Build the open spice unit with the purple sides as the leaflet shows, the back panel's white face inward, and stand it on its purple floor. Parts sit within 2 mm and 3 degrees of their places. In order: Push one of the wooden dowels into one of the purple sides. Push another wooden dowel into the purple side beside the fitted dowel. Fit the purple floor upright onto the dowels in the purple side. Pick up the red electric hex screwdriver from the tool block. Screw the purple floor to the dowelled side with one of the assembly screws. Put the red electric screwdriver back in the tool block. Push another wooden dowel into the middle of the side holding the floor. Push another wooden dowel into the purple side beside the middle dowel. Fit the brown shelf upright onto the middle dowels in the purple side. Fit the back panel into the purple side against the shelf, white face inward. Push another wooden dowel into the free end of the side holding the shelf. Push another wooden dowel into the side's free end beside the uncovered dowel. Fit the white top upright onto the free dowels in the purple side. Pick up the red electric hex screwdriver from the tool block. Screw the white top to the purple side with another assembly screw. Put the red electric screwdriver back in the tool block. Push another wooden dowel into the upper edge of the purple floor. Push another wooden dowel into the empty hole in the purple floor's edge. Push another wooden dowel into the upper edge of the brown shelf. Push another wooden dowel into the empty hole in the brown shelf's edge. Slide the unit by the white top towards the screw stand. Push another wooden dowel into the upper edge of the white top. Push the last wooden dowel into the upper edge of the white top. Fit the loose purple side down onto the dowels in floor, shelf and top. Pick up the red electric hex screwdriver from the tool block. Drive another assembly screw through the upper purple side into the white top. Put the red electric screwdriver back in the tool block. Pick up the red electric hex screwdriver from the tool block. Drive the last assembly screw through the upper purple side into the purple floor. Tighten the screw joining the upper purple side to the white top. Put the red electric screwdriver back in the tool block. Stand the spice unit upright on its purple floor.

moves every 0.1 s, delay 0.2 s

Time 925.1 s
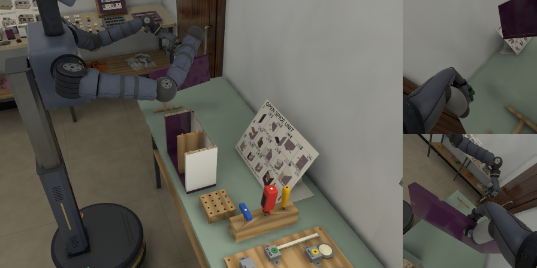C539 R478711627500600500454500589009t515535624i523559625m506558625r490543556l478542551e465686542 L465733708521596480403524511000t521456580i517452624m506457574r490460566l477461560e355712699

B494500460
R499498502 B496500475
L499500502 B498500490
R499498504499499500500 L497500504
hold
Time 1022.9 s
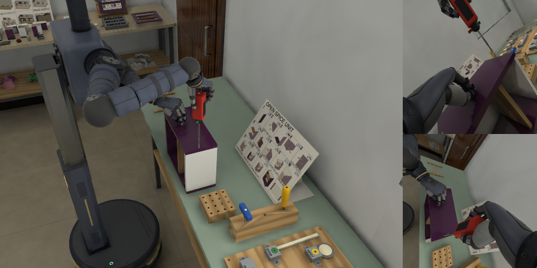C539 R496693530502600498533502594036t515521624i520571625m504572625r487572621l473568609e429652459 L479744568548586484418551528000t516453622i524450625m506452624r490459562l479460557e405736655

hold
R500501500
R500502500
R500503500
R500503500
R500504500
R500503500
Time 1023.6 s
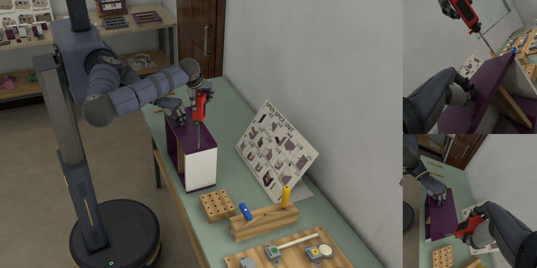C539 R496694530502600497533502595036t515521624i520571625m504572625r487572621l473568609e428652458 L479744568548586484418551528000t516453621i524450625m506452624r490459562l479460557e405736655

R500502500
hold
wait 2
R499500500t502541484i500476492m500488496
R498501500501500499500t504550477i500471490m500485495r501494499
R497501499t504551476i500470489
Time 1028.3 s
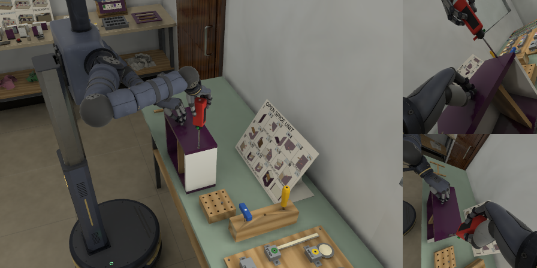C539 R495700529501600498531501595027t510526623i523560623m501576626r487576622l471565609e427652458 L479744568548586484418551528000t516453621i524450625m506451624r490459562l479460557e405736655

hold
hold
hold
hold
hold
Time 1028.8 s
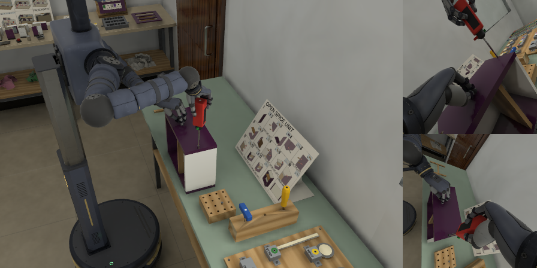C539 R495701529501600498531502595027t510526623i523560623m502576626r487576622l471565609e427652458 L479744568548586484418551528000t516453621i524450625m506451624r490459562l479460557e405736655

hold
hold
hold
hold
hold
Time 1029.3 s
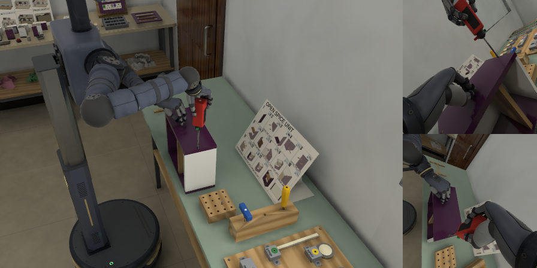C539 R495701529500600498531502595027t510526623i523560623m502576626r487576622l471565608e427652458 L479744568548586484418551528000t516453621i524450625m506451624r490459562l479460557e405736655

hold
hold
hold
hold
L498505502
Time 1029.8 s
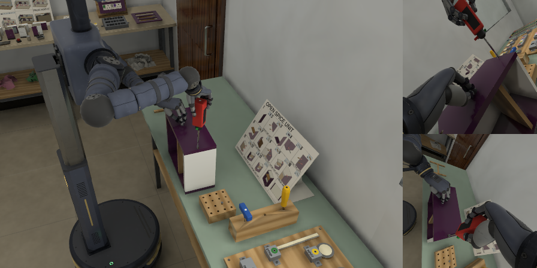C539 R495701529500600498532502595027t513526624i523561624m502576626r487575622l471565608e427652458 L479744568548586484418551528000t516453621i524450625m507451624r490459562l479460557e405736655

L497507502501500502500r500500501
L497509503
L497511503i498506498
R499497500 L496513503502499502500m499505499
R499498500 L496514504502499503500
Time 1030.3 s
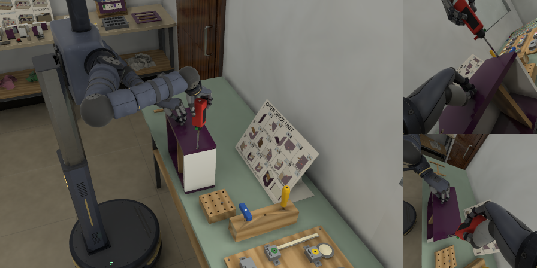C539 R495701529500600498532502595027t513526624i524561624m501575626r487574622l471565608e427652458 L478744568548586484418550528000t516452621i524450625m507449625r490459563l479460557e405736656

R499498500
R499499500
hold
R500500500500502499500t517548473i496482492m504471487r501490498l501501501
R499501500
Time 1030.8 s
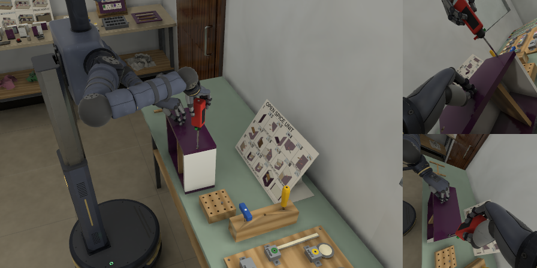C539 R494701529501600498532501595027t513526624i524561624m501575626r487574621l471565608e426651458 L477744568548586485418551528000t515452621i525450626m506446627r490459563l479460557e404736656

R499501500500502499500
R500502500
R500502500500501499500
R500503499
R500503499
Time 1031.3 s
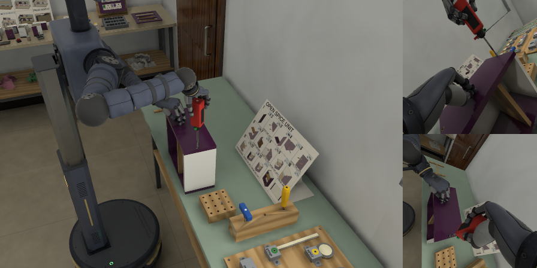C539 R493701529502600499532500595027t514526624i523561624m505576626r487574622l471565609e425651458 L477744569548586485419551528000t514452621i524450625m506445627r490459563l479460557e404736656

R500504499500502500500m500472488l502500500
hold
R500505499500502500500
hold
R501506499500502500500
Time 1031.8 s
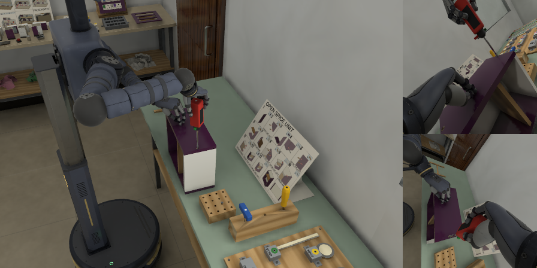C539 R492701529503600500532499595027t513526624i523561624m503575626r486574622l472565609e423651458 L477744569548586485419551528000t514452621i524450625m507445627r490459563l479460557e404736656

R501507498
R501507498
R501508498
R500508499500502500500t517548473i497483493m503472487
R500509498
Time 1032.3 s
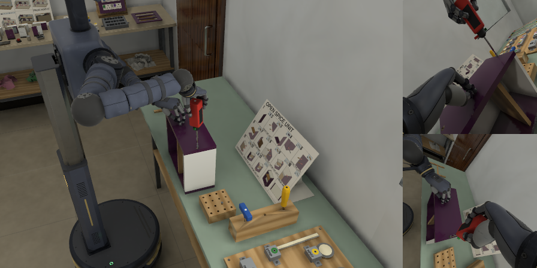C539 R491701529504600501531498595027t513526624i522561624m502575626r486574622l471565609e422651458 L477744569548586485419551528000t514452621i524451625m507444628r490459563l479460557e404736656

hold
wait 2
R501509499
R501510499
hold
R501511498499502503500t508548474i498480491m504479494r502493499l502500500
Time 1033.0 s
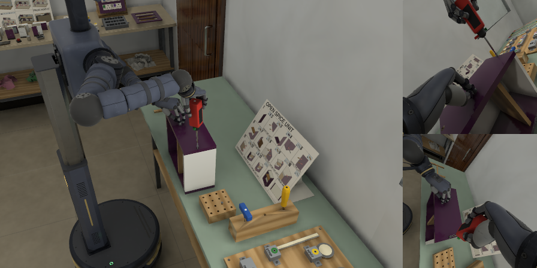C539 R491701529505600501531497595027t513526624i522561624m501575625r486574621l471565609e421651458 L477744569548586485419551528000t514452621i524451625m507444628r490459563l479460557e404736656

hold
R500512498
Ri497484493r501492498
R501512498500503503500t518546477i498491496r499492498
R502512498r499492499
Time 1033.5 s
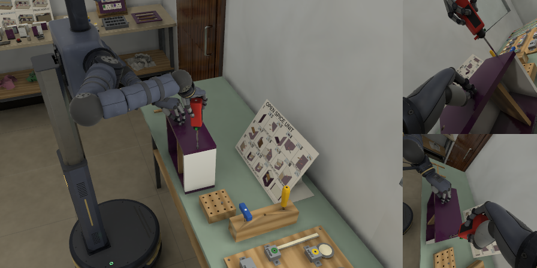C539 R490702529505600501531498595021t501528621i522550619m505578626r489582622l471567610e421651458 L477744569548586485419551528000t514452621i524451625m507444628r490459563l479460557e404736656

R502512498r499493499
R502513498499502504500
hold
R502513497t524544478r498493500
R501513497499503504500
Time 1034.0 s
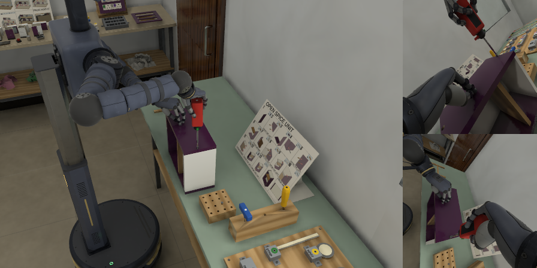C539 R490702529505600501531497595018t495529620i521547618m506578626r490585621l470569610e421651458 L477744569548586485419551528000t514452621i524451625m507444628r490459563l479460557e404736656

R501514497499503505500
hold
R502515497
hold
R502516497499503505500
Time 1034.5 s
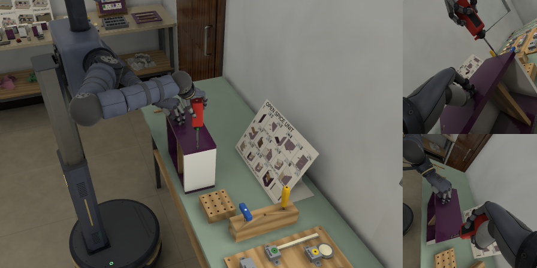C539 R490702529505600502531497595018t493529619i521546618m506578626r490586621l470570610e421651458 L477744569548586485419551528000t514452621i524451625m507444628r490459563l479460557e404736656

hold
R502516496
hold
R502516497
R502516497
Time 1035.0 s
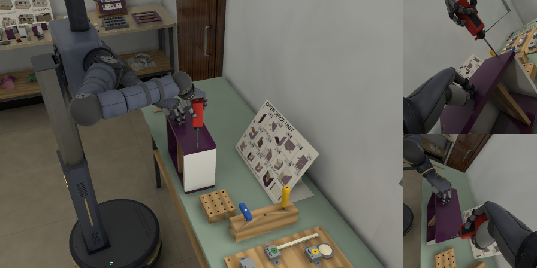C539 R490703529504600502531496595017t492530619i521546618m506578626r490586621l470570610e421651458 L476744569548586485419551528000t514451621i524451625m507443628r490459563l479460557e404736656

hold
hold
hold
hold
Ri499498499r497493500
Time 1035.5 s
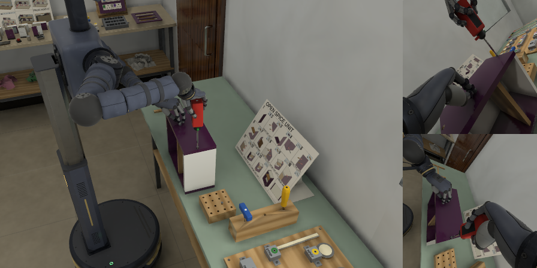C539 R490703529504600502531497595017t491530619i521545617m506578626r490586621l470571610e421651458 L476744569548586485419551528000t514451621i524451625m507443628r490459563l479460557e404736656

hold
hold
R502513497
R501511498499502504500
R502510498
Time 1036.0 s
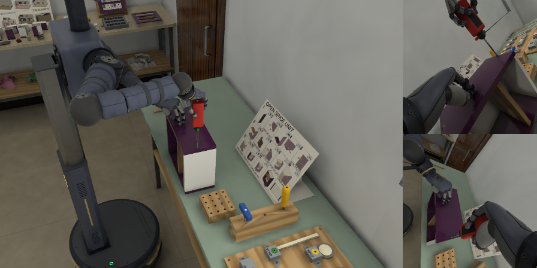C539 R490703529504600502531497595016t491530618i520545617m506578626r490587621l469571610e421651458 L476744569548586485419551528000t514452621i524451625m507443628r490459563l479460557e404736656

R502508498499503503500
R501506498499503502500
R501505499500502502500
R501503500500502502500
R501502500500502501500
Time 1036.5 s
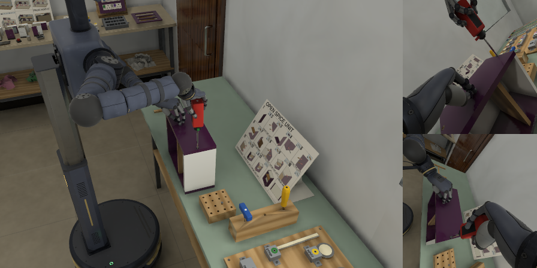C539 R490703529505600502529496596017t491530619i520546617m506578626r490587621l469571610e420652458 L477744569548586485418551528000t514452621i524451625m507444628r490459563l479460557e404736656

R501501501t524544479i500495498m500475493r500493500l504497499
R501500501
R501500501t520544478
hold
hold
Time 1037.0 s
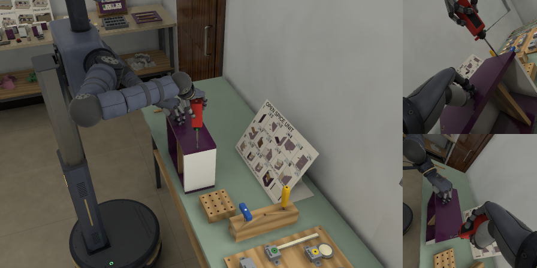C539 R490703529505600502530497595018t497529621i521546618m505579627r489585622l470568609e420652458 L477744569548586485418550528000t514452621i524451625m507444627r490459563l479460557e404736656

R501495501500501500500t517541481i499498499r500494499l503499500
R501488500t516536485i499501500m499476493r500495499
R501480500501500499500t514533488i500503502m500477494
R501478499500501500500t509530489i500501501m500477494
R511484494500507500500t505528489
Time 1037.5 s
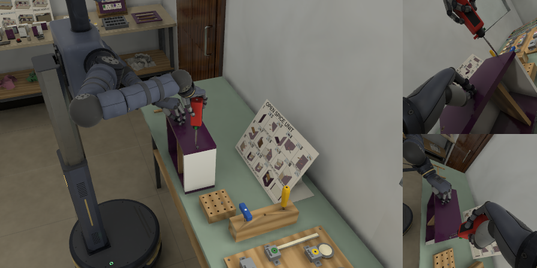C539 R490700529505600502530497595019t501529621i520548619m504580627r489584621l470567609e420651458 L477744569548586485418550528000t514452621i524452625m507445627r490459563l479460557e404736656

R522492489501513500500t503526490m501477493r500497500
R528500485501517500500t502526491
R529505484500519500500t503525491i500501500r501497500
R530507484500519500500t503524492m501478494l504500500
R530507484501519500500r501497500
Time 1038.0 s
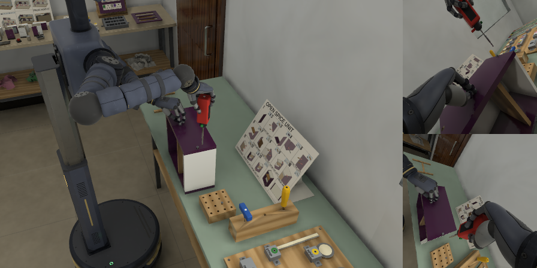C539 R499694524506600502548496587020t499529621i521548619m505580627r489584622l470567610e420650458 L477744569548586485418550528000t514452621i524452625m507445627r490459563l479460557e404736656

R530507483501519499500
R530506483500519499500t505525492i500500501m500477494r500497500l504496500
R530506483500519499500
R530507484500519499500
R530507484500519500500
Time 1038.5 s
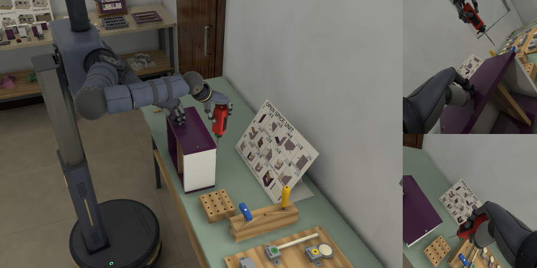C539 R512698516506600501573495568019t499529621i521548619m505580627r490585622l470568610e424646459 L477744569548586485418550528000t514452621i524452625m507445627r490459563l479460557e404736656

R530506484500519500500
R530506483500519499500
R530507483500520499500
R530507483500520500500
R530507484500519500500
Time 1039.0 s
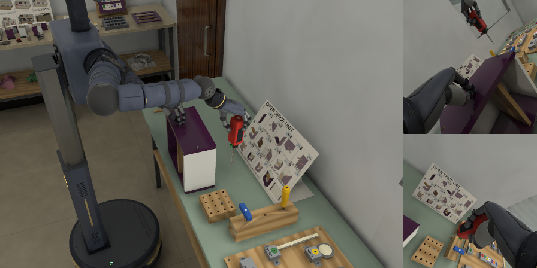C539 R530702506506600500594494534020t499529621i521548620m505579627r490584622l470567610e433644461 L477744569548586485418550528000t514452621i524452625m507445627r490459563l479460557e404736656

R530507484500519500500
R530506483500519500500
R530506483500519499500
R530507484499519499500
R530509484499519500500i499500500r501498500l504499499
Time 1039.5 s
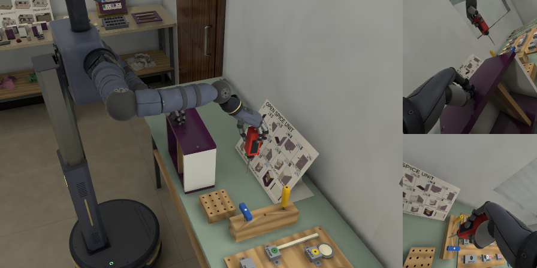C539 R545705497505600499600495499020t499529621i521548620m505579627r490584622l470567610e444650463 L477744569548586485418550528000t514452621i524452625m507445627r490459563l479460557e404736656

R530511484500519500500
R528517485500518500500
R524523487500515500500
R518527491499511500500
R513528494499507500500t505525492i500499499m501477494l504498500
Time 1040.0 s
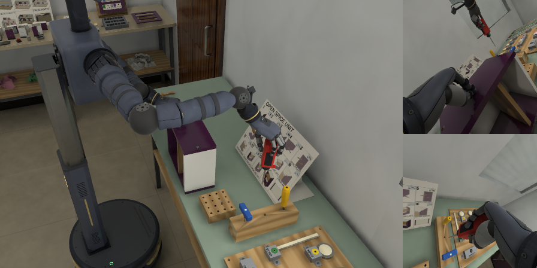C539 R560713488505600498594495465020t499529621i520548620m505579627r490585622l470568610e458666468 L477744569548586485418550528000t514452621i524452625m507445627r490459563l479460557e404736656

R507528498499504500500
R504528499
R502527500
R501528501500500500500
R501527501
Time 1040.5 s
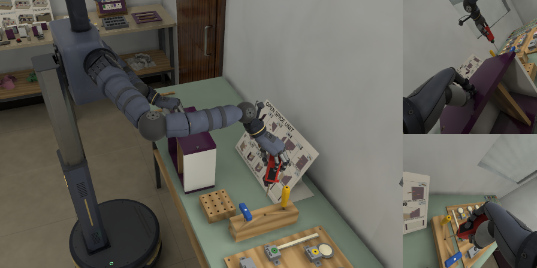C539 R564728486504600497590495456019t498529621i520547619m506579628r491585622l470568610e463676472 L477744569548586485418550528000t514452621i524452625m507445627r490459563l479460557e404736656

R501527500e502504502
R501527500
R502525500
R501517501
hold
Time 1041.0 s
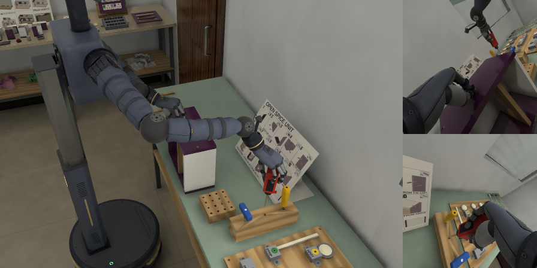C539 R564741486505600497590495456019t498529621i520547619m506579628r491585622l470568610e464679473 L477744569548586485418550528000t514452621i524452625m507445627r490459563l479460557e404736656

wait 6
Rl505497499
hold
hold
hold
hold
R502501500
hold
hold
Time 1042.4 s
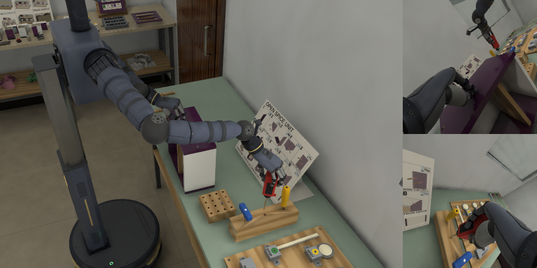C539 R564745486505600497590495456019t498529621i520547619m506579628r491585622l470568610e465681474 L477744569548586485418550528000t514452621i524452625m507445627r490459563l479460557e404736656

hold
R501500500495500499500
R500500500491500498500
hold
R501500500498500500500
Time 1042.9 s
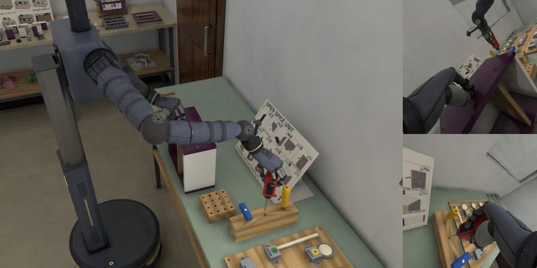C539 R564745485506600492590492456019t498529621i520547619m506579628r491585622l470568610e465681474 L477744569548586485418550528000t514452621i524452625m507445627r490459563l479460557e404736656

hold
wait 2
R501501499i500501500
R501502498t505524493i500502501m499478494
R500503498
hold
